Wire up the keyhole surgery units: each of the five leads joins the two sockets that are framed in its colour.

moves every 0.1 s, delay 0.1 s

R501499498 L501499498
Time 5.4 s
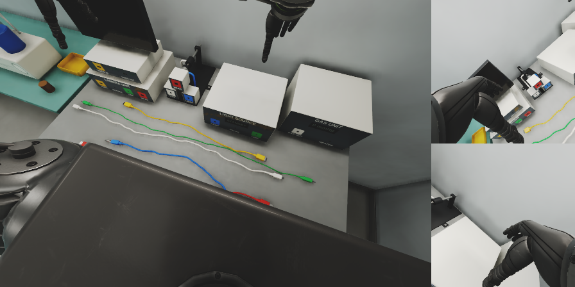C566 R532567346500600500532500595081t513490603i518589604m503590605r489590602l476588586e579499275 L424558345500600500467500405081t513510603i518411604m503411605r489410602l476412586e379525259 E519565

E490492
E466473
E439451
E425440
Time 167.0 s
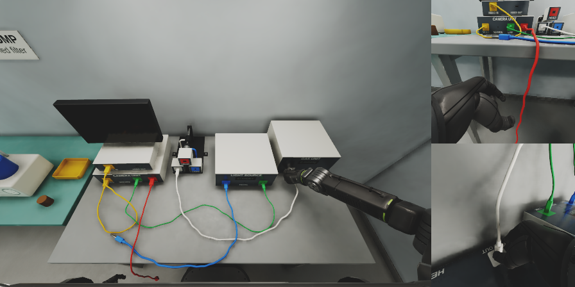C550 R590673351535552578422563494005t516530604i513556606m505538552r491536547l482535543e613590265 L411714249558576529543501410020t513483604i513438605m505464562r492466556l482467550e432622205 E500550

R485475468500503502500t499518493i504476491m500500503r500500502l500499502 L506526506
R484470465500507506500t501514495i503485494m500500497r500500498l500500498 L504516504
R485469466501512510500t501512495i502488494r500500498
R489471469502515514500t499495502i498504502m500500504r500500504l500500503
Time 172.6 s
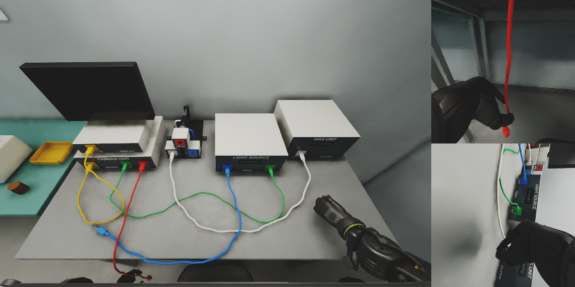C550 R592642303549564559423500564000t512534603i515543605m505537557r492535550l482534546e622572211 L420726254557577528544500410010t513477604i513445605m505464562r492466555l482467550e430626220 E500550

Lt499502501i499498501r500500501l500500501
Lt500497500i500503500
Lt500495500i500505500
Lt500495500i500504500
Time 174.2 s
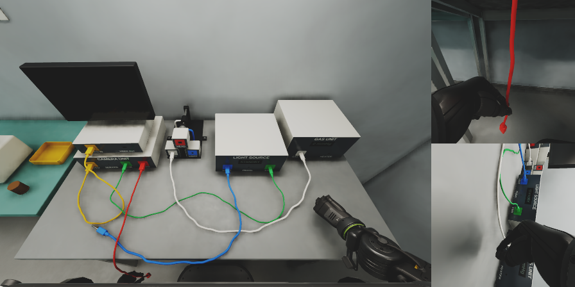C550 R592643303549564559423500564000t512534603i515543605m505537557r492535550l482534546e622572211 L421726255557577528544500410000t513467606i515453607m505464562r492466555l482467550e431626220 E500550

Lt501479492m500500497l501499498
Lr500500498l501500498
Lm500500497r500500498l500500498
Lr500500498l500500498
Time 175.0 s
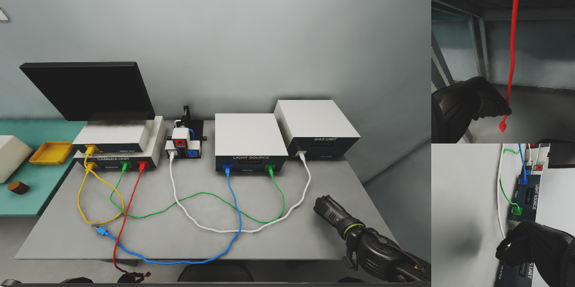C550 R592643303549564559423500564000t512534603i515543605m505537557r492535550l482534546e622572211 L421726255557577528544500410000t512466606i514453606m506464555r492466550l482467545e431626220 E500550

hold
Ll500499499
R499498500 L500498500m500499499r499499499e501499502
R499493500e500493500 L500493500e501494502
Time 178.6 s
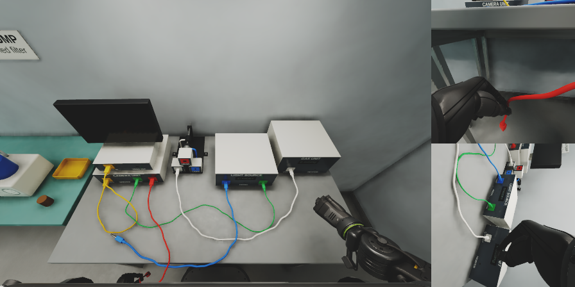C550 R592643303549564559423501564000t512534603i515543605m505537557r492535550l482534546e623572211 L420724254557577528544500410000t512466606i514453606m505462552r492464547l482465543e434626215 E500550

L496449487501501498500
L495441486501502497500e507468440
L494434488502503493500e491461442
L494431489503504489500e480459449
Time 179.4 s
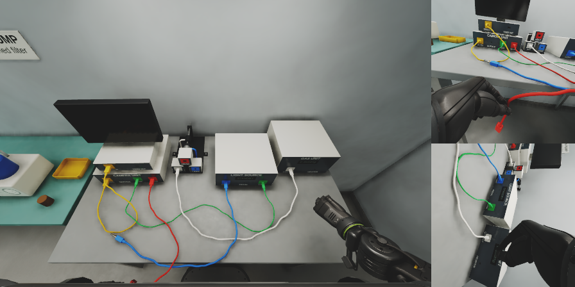C550 R592643303549564559423500564000t512534603i515543605m505537557r492535550l482534546e623572211 L418687247570567525537497407000t512466606i514453606m505462552r492464547l482465543e433606182 E500550

L499443513505510477500
L500447519506510477500e474492503
L504450525506510477500e477498508
L507453530507510478500e478502512
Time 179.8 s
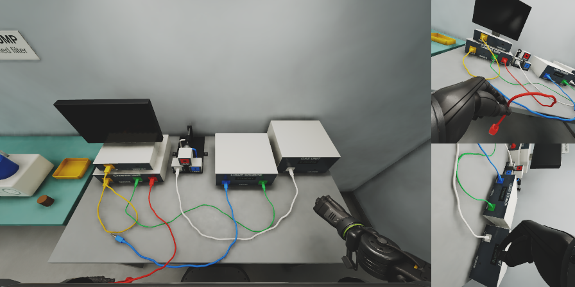C550 R592643303549564559423500564000t512534603i515543605m505537557r492535550l482534546e623572211 L418667250586546520526494404000t512466606i513454606m505462552r492464547l482465543e424599180 E500550

L515457536507510478500e473501516
L523461541507510479500e469501519
L533468544506510480500e473505522
L543474544506509482500e484513523
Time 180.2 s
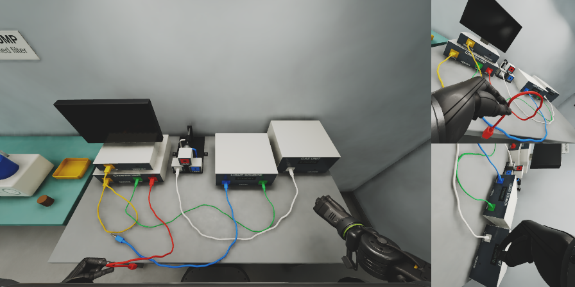C550 R592643303549564559423500564000t512534603i515543605m505537557r492535550l482534546e623572211 L423652261596523513514496401000t513466606i513454606m505462552r492464547l482465543e416599184 E500550

L551482542506508485500e497520523
L558488539505506488500e507524521
L562494536504505491500e514526520
L565498532503504493500e519526519
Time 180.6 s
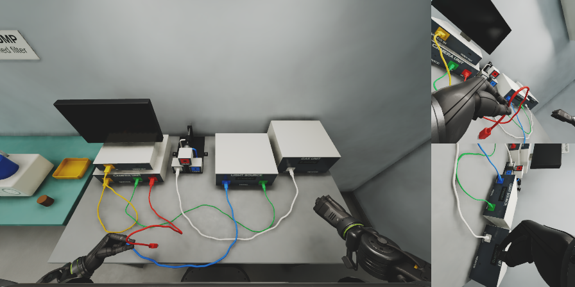C550 R592643303549564559423500564000t512534603i515543605m505537557r492535550l482534546e623572211 L438645274600504504504501400000t513466606i513454606m505462552r492464547l482465543e413604191 E500550

L567501528503503495500e523525518
L568503524502503497500e525523517
L570505519502502498500e528522515
L570506515501502499500e530520513
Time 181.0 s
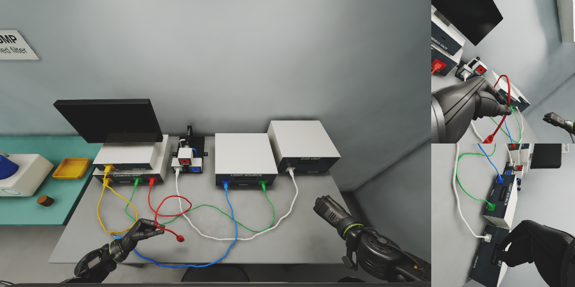C550 R592643303549564559423500564000t512534603i515543605m505537557r492535550l482534546e623572211 L459644283600497499499504400000t513466606i513454606m505462552r492464547l482465543e419613197 E500550

L571506510e532517510
L571506506501501500500e532515509
L571505502e523511509
L568505499501501501500e514510511
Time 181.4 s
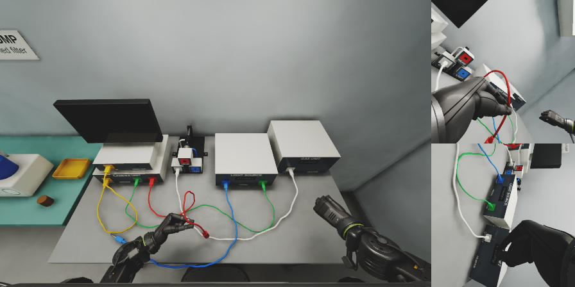C550 R592643303549564559423500564000t512534603i515543605m505537557r492535550l482534546e622572211 L482646287600495497497505400000t513466606i513454606m505462552r492464547l482465543e429618201 E500550

L562505496e511508511
L556505494e509507511
L548505494e509506511
L542504494e507506510
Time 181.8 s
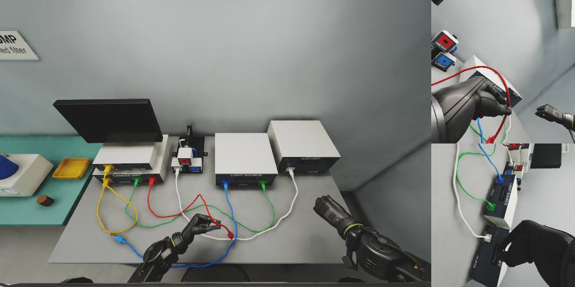C550 R592643303549564559423500564000t512534603i515543605m505537557r492535550l482534546e622572211 L503647287600495496496506400000t513466606i513454606m505462552r492464547l482465543e433621204 E500550

L534504495e505505510
L526503495e503504509
L516502497
hold
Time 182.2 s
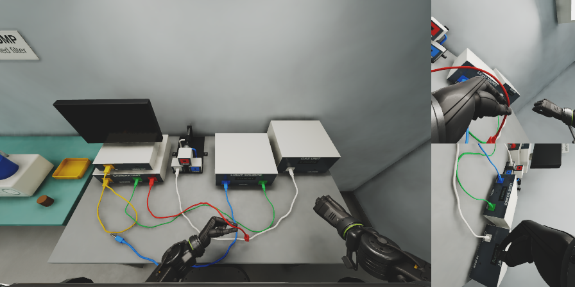C550 R592643303549564559423500564000t512534603i515543605m505537557r492535550l482534546e622572211 L515648285600496496496506400000t513466606i513454606m505462552r492464547l482465543e435623207 E500550

hold
hold
hold
hold
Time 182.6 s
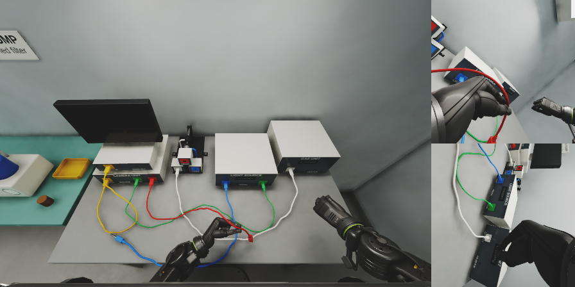C550 R592643303549564559423500564000t512534603i515543605m505537557r492535550l482534546e622572211 L518649285600496496496506400000t513466606i513454606m505462552r492464547l482465543e436624208 E500550

hold
hold
hold
hold
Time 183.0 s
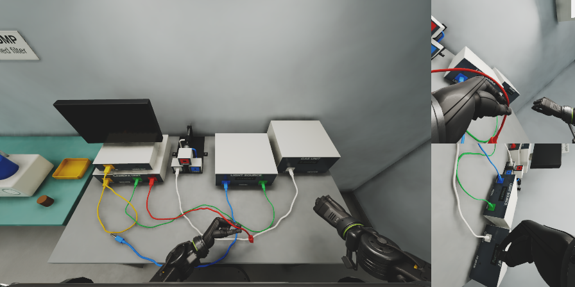C550 R592643303549564559423500564000t512534603i515543605m505537557r492535550l482534546e622572211 L518649285600496496496506400000t513466606i513454606m505462552r492464547l482465543e436624208 E500550

hold
hold
hold
hold
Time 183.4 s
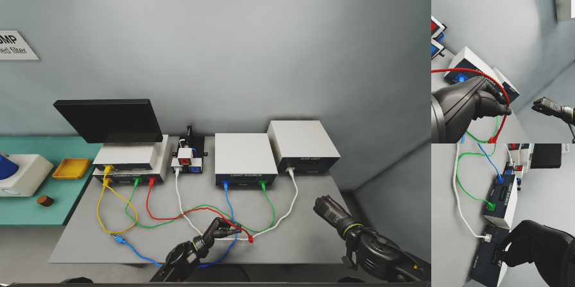C550 R592643303549564559423500564000t512534603i515543605m505537557r492535550l482534546e622572211 L518649285600496496496506400000t513466606i513454606m505462552r491464547l482465543e435624208 E500550

hold
hold
L509500500
L519501499
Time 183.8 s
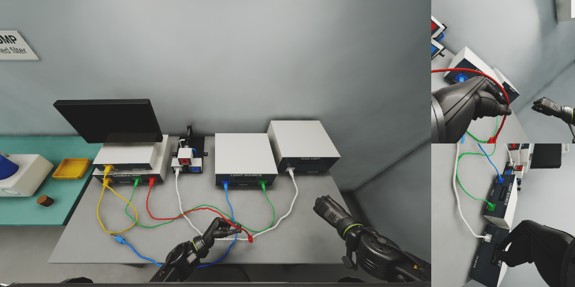C550 R592643303549564559423500564000t512534603i515543605m505537557r492535550l482534546e622572211 L518649285600496496496506400000t513466606i513454606m505462552r492464547l482465543e436624208 E500550

L530502500
L536502500
L539503500
L540503499
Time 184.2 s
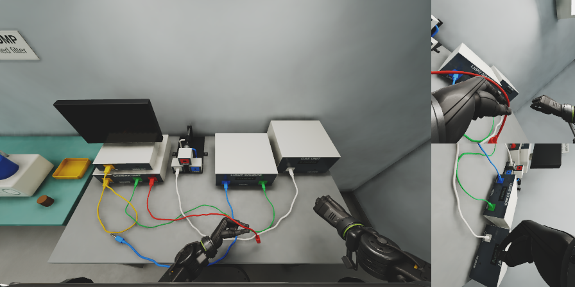C550 R592643303549564559423500564000t512534603i515543605m505537557r492535550l482534546e622572211 L526649285600496496496506400000t513466606i513454606m505462552r492464547l482465543e441625210 E500550

L540503499
L539503500
L534507499500501501500
L527513498500500502500e519502512
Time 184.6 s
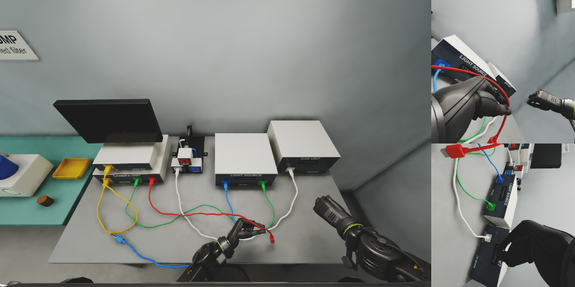C550 R592643303549564559423500564000t512534603i515543605m505537557r492535550l482534546e622572211 L539650285600496496496506400000t513466606i513454606m505462552r492464547l482465543e451626212 E500550

L509520497500500504500e502503511
L491525495499499507500e487504508
L478528494499499509500
L473529493499499510500
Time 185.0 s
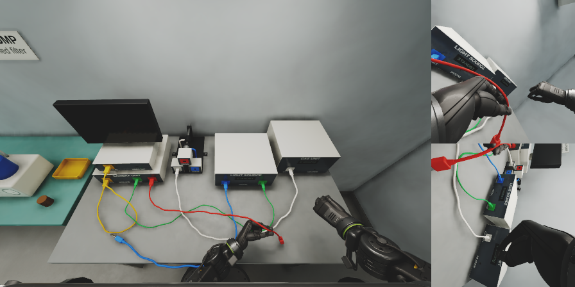C550 R591643303549564559423500564000t512534603i515543605m505537557r492535550l482534546e622572211 L544656284600499496496506400000t513466606i513454606m505462552r492464547l482465543e454626215 E500550

L475529491499499509500
L479528491499499508500
L484525492499499507500
L488520494
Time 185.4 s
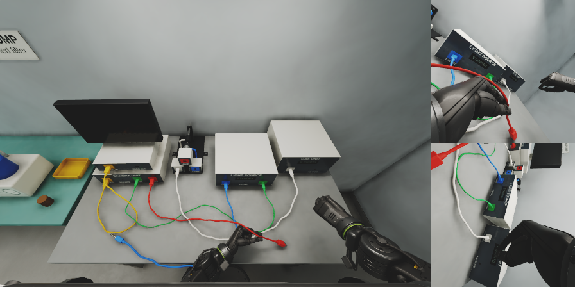C550 R592643303549564559423500564000t512534603i515543605m505537557r492535550l482534546e622572211 L537666282600509497497504400000t513466606i513454606m505462552r492464547l482465543e449627214 E500550

L492512496
hold
hold
hold
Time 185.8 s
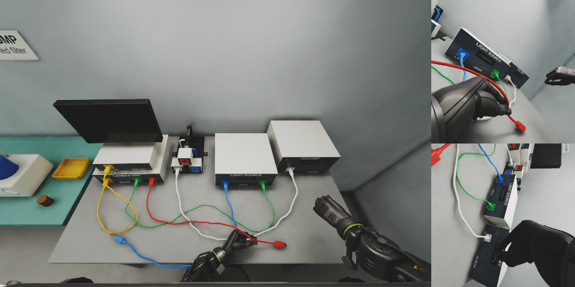C550 R592643303549564559423500564000t512534603i515543605m505537557r492535550l482534546e622572211 L534671280599513498497504400000t513466606i513454606m505462552r491464547l482465543e448626214 E500550

L499500500
hold
Lt501482494i503519493m500501501r500500501l500500501
Lt501495497i501506497m500501504r500502502l501501503
Lt500509499i499492499m500501507r500501505l501502506
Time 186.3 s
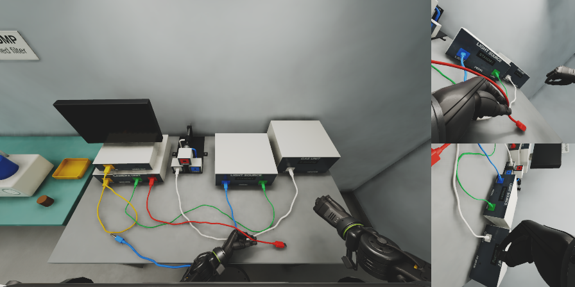C550 R592643303549564559423500564000t512534603i515543605m505537557r492535550l482534546e622572211 L533671280599513498497504400000t513466606i514454606m505462553r492464547l482465543e448626214 E500550

Lt499514499i498487499m500499506r500501507l500501503
Lt500516499i499486499m500499504l500500502
Lt500509499i499492499m500500502r500500504l500500501
Li500498500
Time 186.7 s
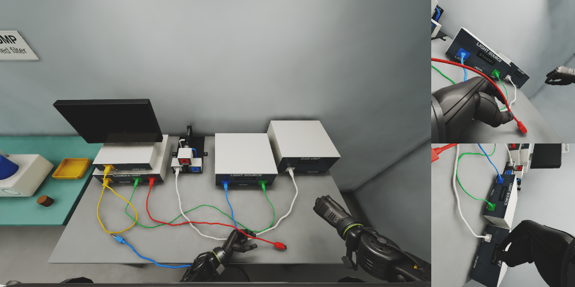C550 R592643303549564559423500564000t512534603i515543605m505537557r492535550l482534546e622572211 L534671280599513498497504400014t512478605i513442605m506462560r492466554l482467547e448626214 E500550

Lt500499500m500500501r500500501l500500501
L495500499t500499500m500500501l500500501
L488499498l500500501
L479499497500500501500m500501501
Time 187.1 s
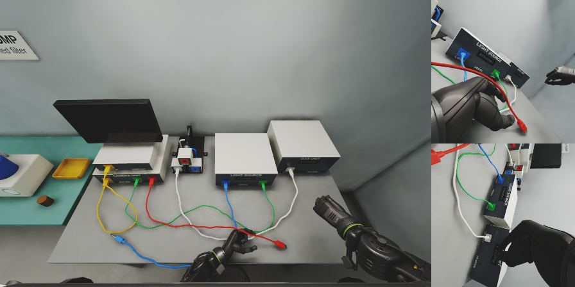C550 R592643303549564559423500564000t512534603i515543605m505537557r492535550l482534546e622572211 L533671280599513498497504400017t513481604i513440605m506463561r492466556l482467549e448626214 E500550

L472498497500500502500
L468497497500500504500l501500501
L466496497500500508500
L466494497500500511500
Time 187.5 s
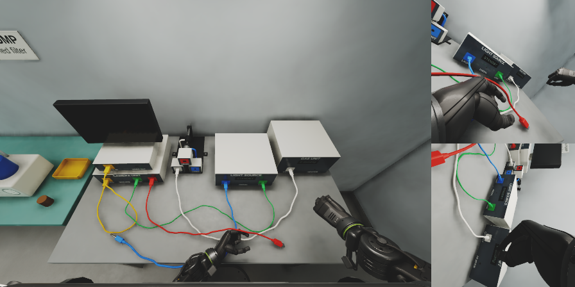C550 R592643303549564559423500564000t512534603i515543605m505537557r492535550l482534546e622572211 L526671279599516498497503400016t513481604i513440605m506464562r492466556l482467549e441626212 E500550

L467493498500500513500
L469492499500500512500
L473493499500500509500
L479495500500500506500
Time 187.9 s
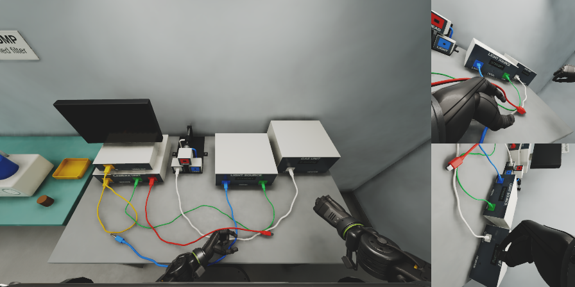C550 R592643303549564559423500564000t512534603i515543605m505537557r492535550l482534546e622572211 L515669278596529498497503400016t513481604i513440605m506464562r492466556l482467550e428623210 E500550

L487497500
hold
hold
hold
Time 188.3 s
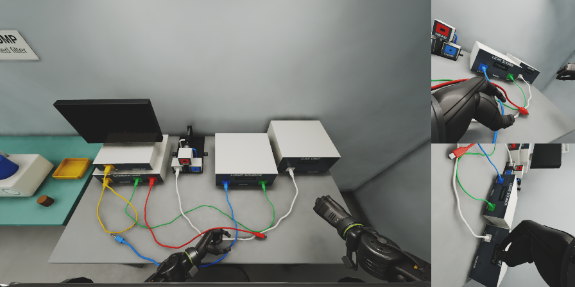C550 R592643303549564559423500564000t512534603i515543605m505537557r492535550l482534546e622572211 L510668278594534498497502400016t513481604i513440605m506464562r492466556l482467550e422621210 E500550

hold
L506501500497499501500
L512501500494498502500
L516501500489495503500
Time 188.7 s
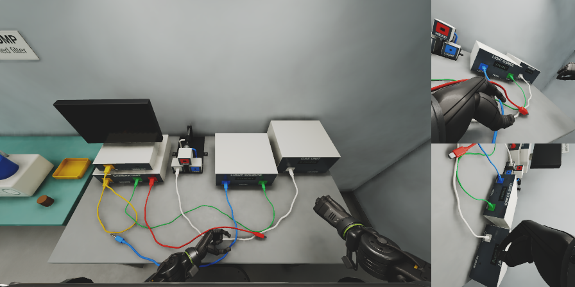C550 R592643303549564559423500564000t512534603i515543605m505537557r492535550l482534546e622572211 L511668278594534498497501400016t513481604i513440605m506464562r492466556l482467550e422621211 E500550

L515501500484493503500
L512501500480492503500
L510501500479492503500e487503530
L508501499478492503500e489503531
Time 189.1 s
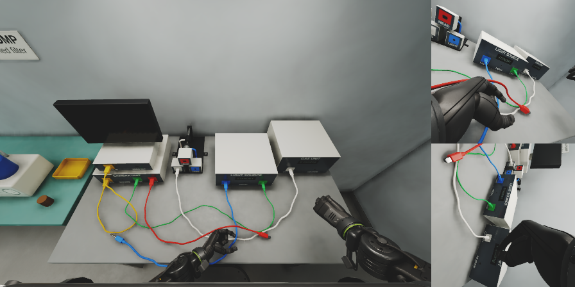C550 R592643303549564559423500564000t512534603i515543605m505537557r492535550l482534546e622572211 L516669279593536498505484401016t513481604i513440605m506464562r492466556l482467550e421622215 E500550

L508501500478492503500e493503528
L508501500478492502500e498504524
L508501499478492501500e502504520
L508501499478492500500e505504517
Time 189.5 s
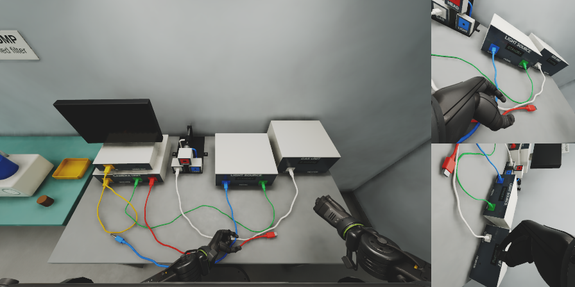C550 R592643303549564559423500564000t512534603i515543605m505537557r492535550l482534546e622572211 L519669279592538498514460409016t513481604i513440605m506464562r492466556l482467550e418623224 E500550

L508501499478492499500e507504514
L509501499478492499500e509505513
L510501499478492498500e511505511
L511501500479492498500e512505510
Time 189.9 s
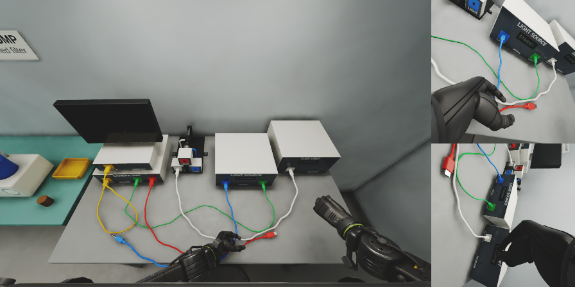C550 R592643303549564559423500564000t512534603i515543605m505537557r492535550l482534546e622572211 L522670278593537497522439424016t513481604i513440605m506464562r492466556l482467550e420624229 E500550

L511500499481492498500e512505508
L507491496487495498500e507503502
L502480492493497499500e500500497
L495469491
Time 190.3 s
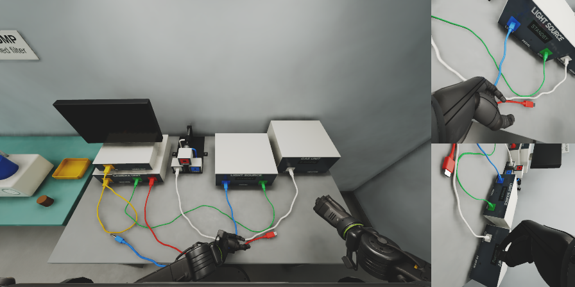C550 R592643303549564559423500564000t512534603i515543605m505537557r492535550l482534546e622572211 L525668278594534498526425439016t513481604i513440605m506464562r492466556l482467550e424626231 E500550

L490463493
L487462496
L486463498
L487468500
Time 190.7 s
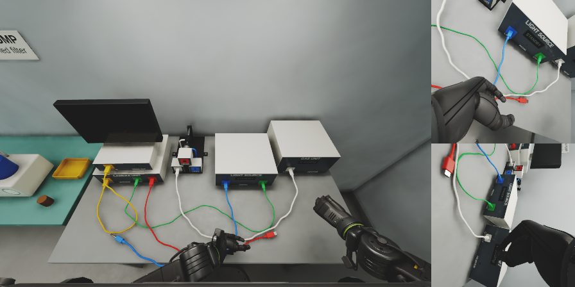C550 R592643303549564559423500564000t512534603i515543605m505537557r492535550l482534546e622572211 L523657276594534498526424440016t513481604i513440605m506464562r492466556l482467550e421625230 E500550

L489474500e489496504
L492483500
hold
hold
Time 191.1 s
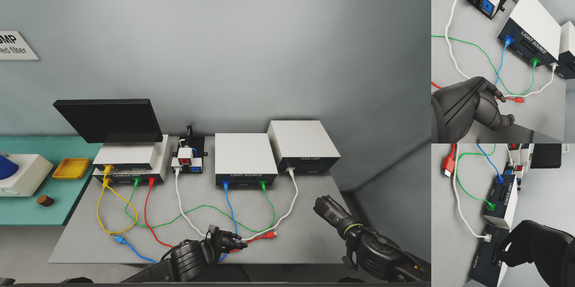C550 R592643303549564559423500564000t512534603i515543605m505537557r492535550l482534546e622572211 L519649276594534498526424440016t513481604i513440605m506464562r492466556l482467550e417623230 E500550

L499499500
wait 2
R489503496500503500500t500502500i500499500m500500501r500500501l500500501 L496500503503501502500t500498500i500503500
R478507492500506500500t500494501i499506501m500500502r500500502l500499502 L491501506506502504500t501493499i501507499m500500499r500500498l500500499
R463513486501511500500t500486501i498514501m500500504l500499503 L486502510510503507500t500498500i500503500m499500500r500500499l500501500
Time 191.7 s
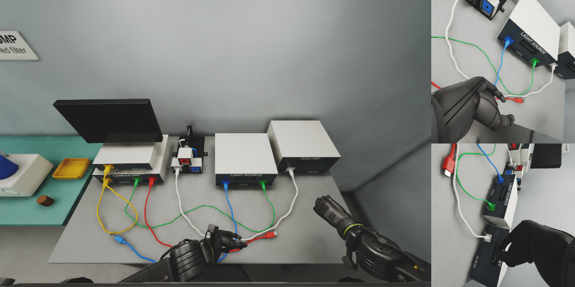C550 R591643302549564558423500564000t512534604i515544605m505537557r492535551l482534546e622572211 L519649276594534498526425440016t513480604i513441605m506464562r492466556l482467550e417623230 E500550

R452517483501515500500t500485500i498516500m500500504r500500502l500499503 L482503512513503508500t500502500i500498500r500501500
R445519481500519500500 L479503515516504510500m500500501r500500501l500500501
R442520481500522501500r500500502 L476504516518504512500i499498500
R441521481500523501500 L474504517519505513500
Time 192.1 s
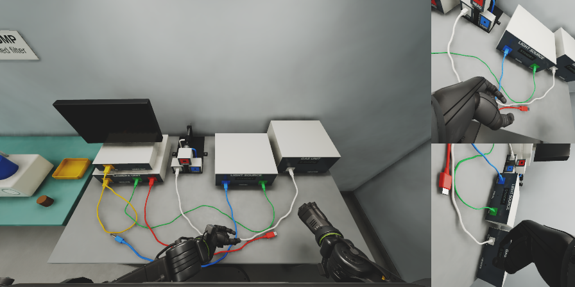C550 R579648297558564551434500575015t512520604i513559606m505537562r492535553l482533549e614588207 L514650280590543499530436430014t513479604i513442605m505464562r492467555l482467550e413622232 E500550

R442523482500523501500e417563479 L471504517519505514500
R446527483499523501500r500499501e418551485 L470504516518506515500
R452531485500521500500 L469504515517506517500
R461534488500518500500 L468504513516506518500e480487507
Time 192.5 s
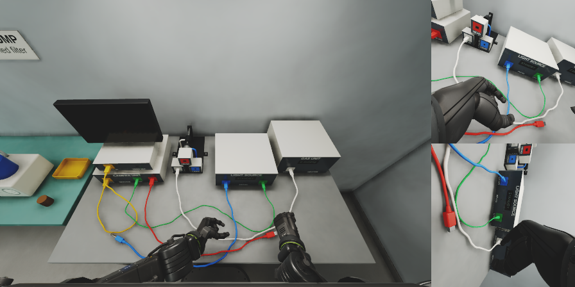C550 R562656291569564534457500590018t512518604i513561606m505537562r492534555l482533550e589609200 L505652286583556505534457416015t513480604i512442605m505464562r492466556l482467550e408619233 E500550

R470536491500514500500t501501501 L467504511515505519500e480487506
R479533494500510501500 L466504509514505519500
R486529495500506501500 L465504507512506520500
R493519497 L464504506511506521500
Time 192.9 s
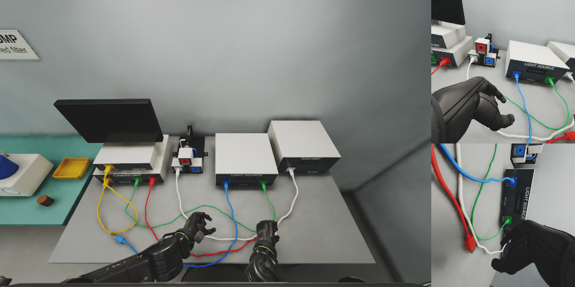C550 R551667287574564521474500596018t513519605i513561606m505537562r492534555l482533550e571618199 L495654290570570511534479408015t513480604i512442605m505464562r492466556l482467550e402615235 E500550

R497510498 L464504505510506522500
L464505504510505522500
L463505503509505522500
L462506501508506523500e483483503
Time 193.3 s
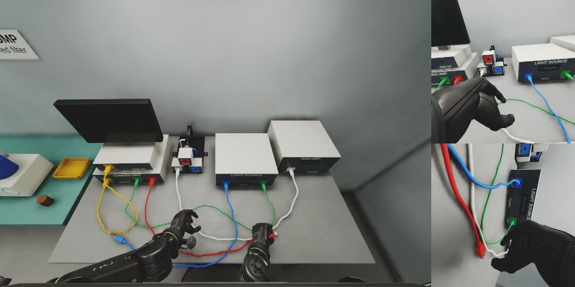C550 R549672286574564519476499597017t513519605i513561606m505537562r492534555l482533550e568619200 L482655292553584515531498405015t513480604i512442605m505464562r492466556l482467550e396610236 E500550

L461506500507506523500e483482504
L461506499506506523500
L461505499506506523500
L462504498505507524500
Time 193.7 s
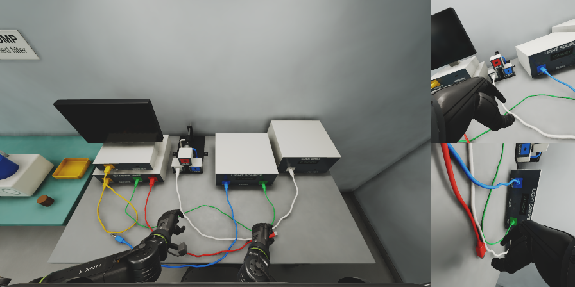C550 R549672286574564519476499597017t513519605i513561606m505537562r492534555l482533550e568619200 L469658292531593520523513404015t513480604i512442605m505464562r492466556l482467550e390604236 E500550

L462502497504507524500
L462500496503507524500
L463497495502507524500
L464493494501507523500
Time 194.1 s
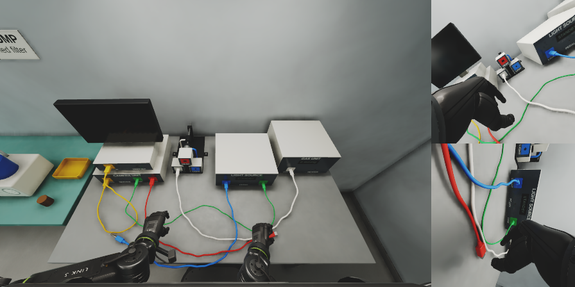C550 R549672286574564519476499597017t513519605i513561606m505537562r492534555l482533550e568619200 L455659291508597523510523403015t513480604i512442605m505464562r492466556l482467550e386598236 E500550

L465490493501508523500
L466487492500508523500
L467485491499508524500
L468483491499507524500e489478495
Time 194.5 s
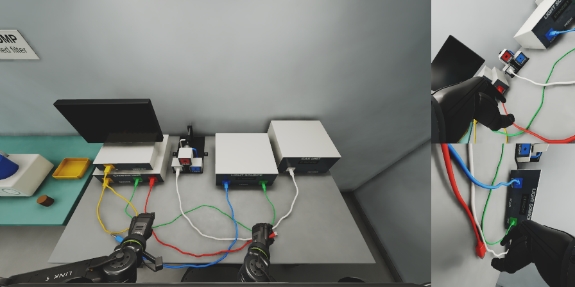C550 R549672286574564519476499597017t513519605i513561606m505537562r492534555l482533550e568619200 L443656289485596525496525403015t513480604i512442605m505464562r492466556l482467550e381591236 E500550

L469483490498507524500e489479490
L469483490498508524500e491479488
L469485490498508524500e491479488
L469489490498508523500e492480490
